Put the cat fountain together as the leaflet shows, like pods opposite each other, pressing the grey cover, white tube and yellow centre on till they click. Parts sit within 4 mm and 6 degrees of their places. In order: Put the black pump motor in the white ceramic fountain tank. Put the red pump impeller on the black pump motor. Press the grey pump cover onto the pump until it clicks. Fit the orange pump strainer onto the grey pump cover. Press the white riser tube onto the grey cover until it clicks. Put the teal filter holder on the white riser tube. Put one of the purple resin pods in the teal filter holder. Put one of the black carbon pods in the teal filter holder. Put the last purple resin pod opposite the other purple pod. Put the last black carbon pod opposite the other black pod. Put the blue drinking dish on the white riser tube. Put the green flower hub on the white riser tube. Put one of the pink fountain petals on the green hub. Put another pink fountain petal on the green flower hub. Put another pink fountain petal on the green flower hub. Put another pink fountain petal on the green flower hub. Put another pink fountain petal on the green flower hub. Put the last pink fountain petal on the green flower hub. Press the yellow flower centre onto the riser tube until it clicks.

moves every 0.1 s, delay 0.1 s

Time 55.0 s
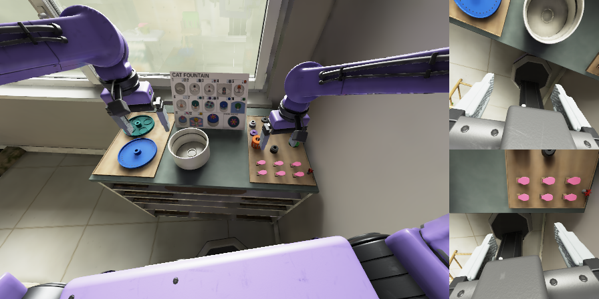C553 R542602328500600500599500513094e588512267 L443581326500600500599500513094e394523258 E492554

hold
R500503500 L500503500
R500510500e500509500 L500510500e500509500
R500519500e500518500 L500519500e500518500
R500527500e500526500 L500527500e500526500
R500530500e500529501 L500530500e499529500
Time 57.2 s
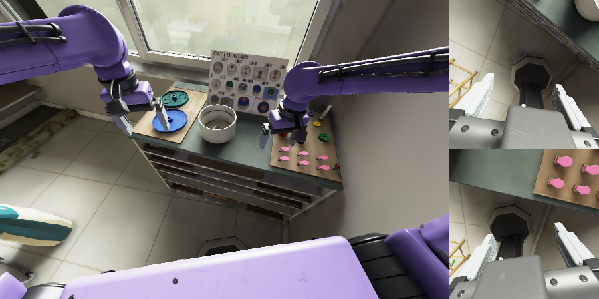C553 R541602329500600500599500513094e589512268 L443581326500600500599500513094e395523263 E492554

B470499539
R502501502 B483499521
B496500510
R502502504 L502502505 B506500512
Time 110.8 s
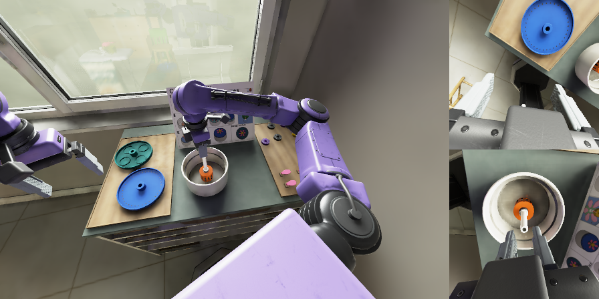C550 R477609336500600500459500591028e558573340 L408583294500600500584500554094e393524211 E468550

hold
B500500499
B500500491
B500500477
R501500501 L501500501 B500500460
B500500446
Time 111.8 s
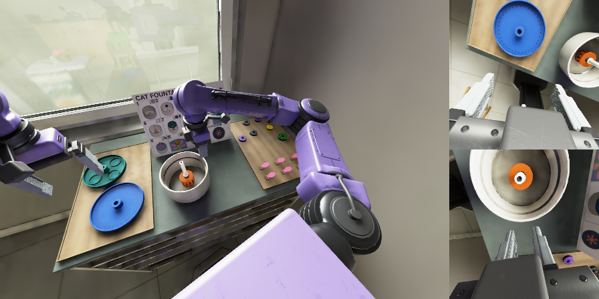C550 R477609336500600500459500591028e559573340 L408583294500600500584500554094e393524211 E468550

B500500439
B500500451
B500500465
R498499499 B500500482
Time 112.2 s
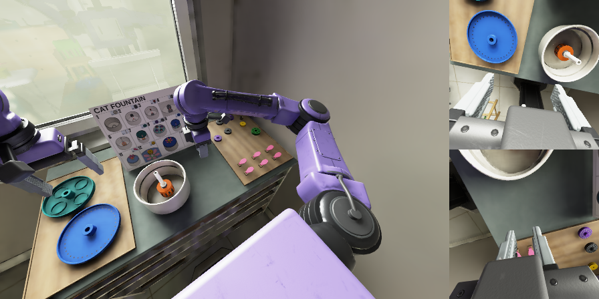C550 R477609336500600500459500591028e559573339 L408583294500600500584500554094e392524211 E467550

L498501498
R497500499
hold
hold
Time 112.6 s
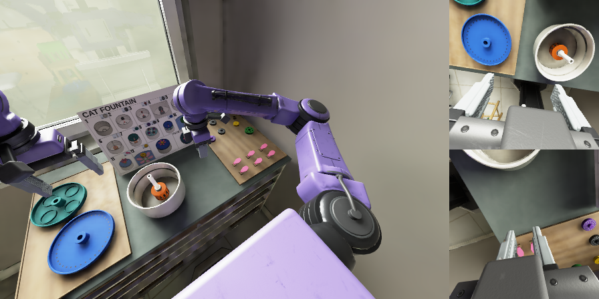C550 R477609336500600500459500591028e559573340 L408583294500600500584500554094e393524211 E468550

R501500500
hold
hold
R500500500500501500500 L499501500
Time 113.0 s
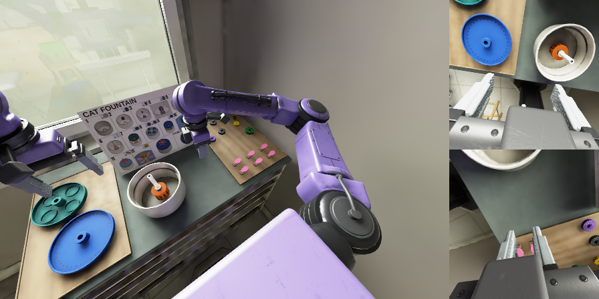C550 R477609336500600500459500591028e558573340 L408583294500600500584500554094e392524211 E468550

R500500504500507500500 L494505501
R500499509500515500500 L486511502500500500493
R501498519500530500500 L470521505
R501497529500544500503e502491499 L456532507500500500495
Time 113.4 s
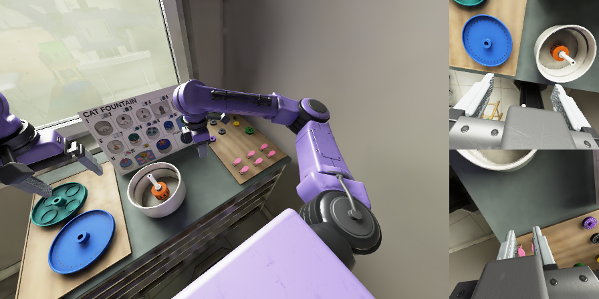C550 R477609337500600500465500594028e559572340 L406585294500600500584500554087e392524212 E468550

R501496543500557500500e501490499 L443541509
R501495555500564500500e498488499 L437546511500500500494
R502495561500568500500e496486499 L433549511
R503495560501569500503e493485499 L432550511500500501494
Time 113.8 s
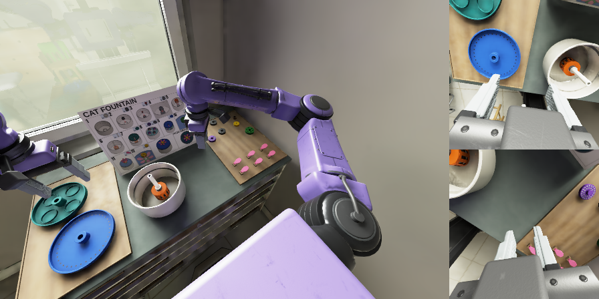C550 R477608349500600500519500598031e559569340 L391596297500600500584500554076e386531214 E468550

R503496556501569500500e491485499 L431551511
R502497550501569500500e489486499 L431551510501500501497
R502498544501569500500e488487499 L431551510
R501499538501569500500e487488499 L431551510501499501496
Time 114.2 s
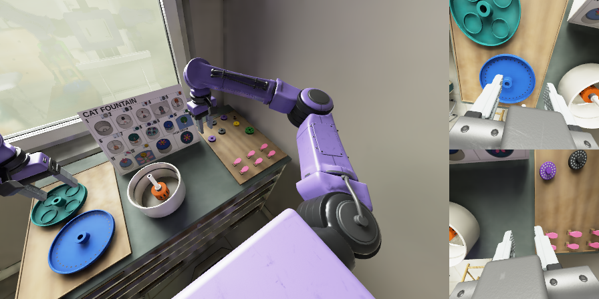C550 R478607367500600500582500557034e556564339 L369612300501600499584500553067e381542219 E468550

R501501531501569500500e488489499 L432552511
R501502525501569500504e490488498 L434552511500500501493
R501503519501567500500e492489498 L440550510
R501503513501562500500e493489498 L447548509501500501500
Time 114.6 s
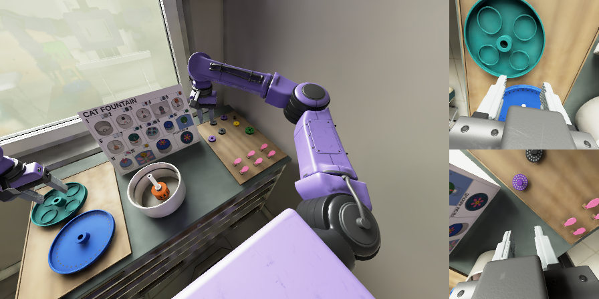C550 R478607378500600500599500484038e552560339 L348628304501600499584500554056e378555228 E468550

R500503508500550500500e495492498 L463544506
R500502504500536501500 L478540504
R500501501500521501500 L490533502
R501500500 L496526501501500501497
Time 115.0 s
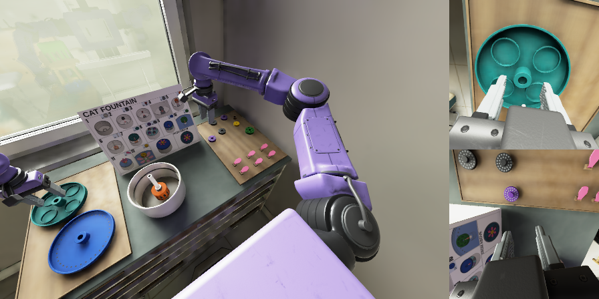C550 R479608382500600500572499431038e550557338 L334643306501600500584500554056e380569239 E468550

L499517501
hold
R500500500
hold
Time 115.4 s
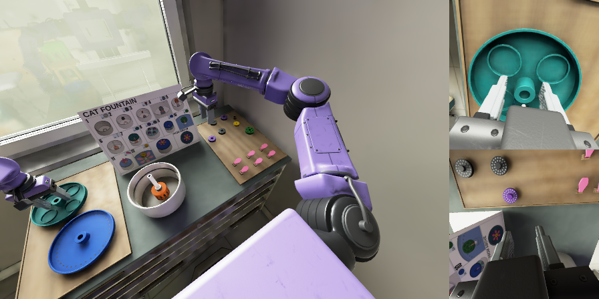C550 R479608382500600500566500425038e550557338 L333650306500600500584500554053e381573241 E468550

hold
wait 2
L502499499
L504498498
hold
